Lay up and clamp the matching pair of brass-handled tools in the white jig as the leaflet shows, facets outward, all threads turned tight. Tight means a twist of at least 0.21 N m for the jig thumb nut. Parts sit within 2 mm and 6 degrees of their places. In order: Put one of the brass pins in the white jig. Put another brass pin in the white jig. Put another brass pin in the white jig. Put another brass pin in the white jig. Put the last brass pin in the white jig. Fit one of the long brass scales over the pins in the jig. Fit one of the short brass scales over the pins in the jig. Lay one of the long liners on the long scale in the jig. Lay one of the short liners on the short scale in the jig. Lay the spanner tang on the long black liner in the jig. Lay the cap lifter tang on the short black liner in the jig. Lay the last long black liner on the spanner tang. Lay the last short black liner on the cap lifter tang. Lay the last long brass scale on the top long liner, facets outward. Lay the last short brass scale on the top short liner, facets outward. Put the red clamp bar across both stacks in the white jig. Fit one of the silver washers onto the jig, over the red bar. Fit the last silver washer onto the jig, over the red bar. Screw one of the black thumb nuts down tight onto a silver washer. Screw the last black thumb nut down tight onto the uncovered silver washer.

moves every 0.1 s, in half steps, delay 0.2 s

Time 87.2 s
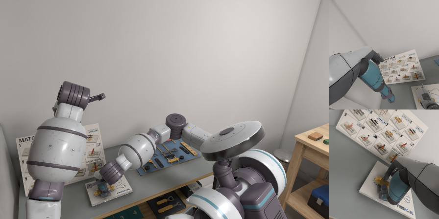C524 R424714468496600508451491586009t525537634i527577636m509556579e517647525 L405609448489597523571524433119t522514652i530370654m506370654e425646339

hold
hold
hold
Rt500511496i502488494
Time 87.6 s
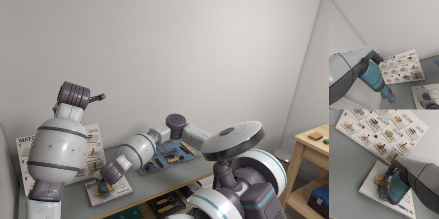C524 R424714468496600507451491586009t525537634i527577636m509556579e517647525 L405609448489597523571524433119t522514652i530370654m506370654e425646339

Rt500504499i500496498
Rt500499500i500501500
hold
Rt500499500i500501500
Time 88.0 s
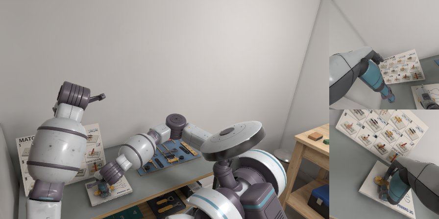C524 R424714468496600507451491586010t525537634i526577636m509556579e517647525 L405609448489597523571524433119t522514652i530370654m506370654e425646339

Rt500498500i500503500m500499502
Rt500497500i499505500m500499507
Rm500500507
Rt499500499i499502499m500500508
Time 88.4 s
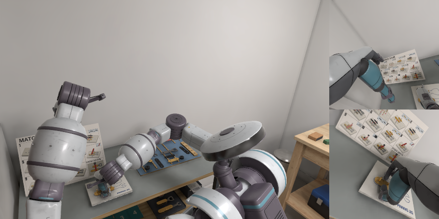C524 R424714468496600507451491586013t525535634i526580636m509554582e517646525 L405609448489597523571524433119t522514652i530370654m506370654e425646339

Rm499500507
R500498500
R500480500m500500502
R500460500500498500500m500500501
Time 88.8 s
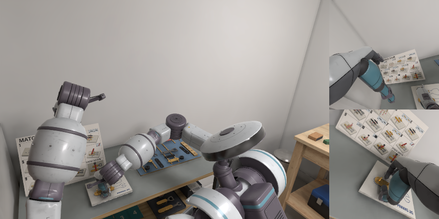C524 R424714468496600507451491586014t524534633i526582635m508554591e517646525 L405609448489597523571524433119t522514652i530370654m506370654e425646339

R505446504500490500500
R514444510501482502500
R524452518501474502500e544470543
R532466524500466500500e556474554
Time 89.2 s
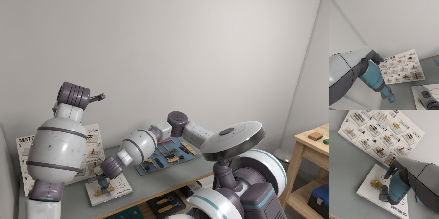C524 R425704469495600508445491583013t524535633i526582635m508554592e521642528 L405609448489597523571524433119t522514652i530370654m506370654e425646339

R537476528500462500500
R541486531500462500500
R542490532500462500500
R542496532499462498500e573508562
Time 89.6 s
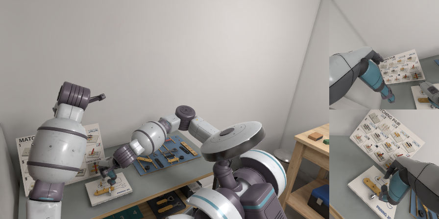C524 R433699474493599507425490566014t524535633i526582635m508554592e534638540 L405609448489597523571524433119t522514652i530370654m506370654e425647339

R542498532499462498500e577510560
R542500532500462500500e580512558
R543504534500462500500e579518554
R541500535500462500500e583520552
